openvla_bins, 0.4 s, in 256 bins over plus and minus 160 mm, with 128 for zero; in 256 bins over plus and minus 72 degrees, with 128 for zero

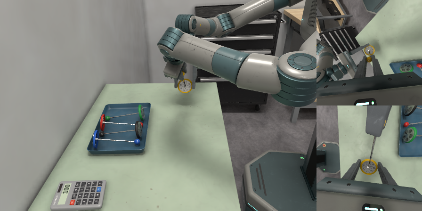R 117 -89 1113, 3 91 41, -97 -6 21, 66. L 93 -121 981, 20 23 95, -38 91 -14, 20. Camera 609, -7 -85 -52

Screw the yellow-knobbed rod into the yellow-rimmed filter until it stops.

128 128 128 128 128 128 112 128 128 128 128 128 128 83
